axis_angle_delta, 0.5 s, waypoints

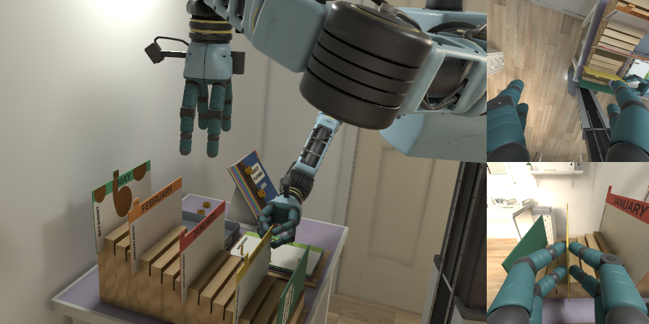R 312 -74 148, 25 95 -21, 97 -26 0, 1, tips 19 -9 131, 19 9 131, -19 9 131, -19 -8 131. L 415 218 461, 0 0 -100, 0 -100 0, 112, tips 19 66 131, 19 -66 131, -19 -66 131, -19 66 131. Base. Camera 301 895 663, 8 -94 -33, -99 -11 6

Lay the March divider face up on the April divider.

right position: 0.0 0.0 2.4; rotation: 0.53 0.85 0.05 0.3; gripper: 0.0; thumb: 0.0 2.0 -1.1; index: 0.0 -3.1 -2.0; middle: 0.0 -3.1 -2.0; ring: 0.0 3.2 -2.1
left position: 0.0 0.0 0.0
base: 0.0 0.0 0.0
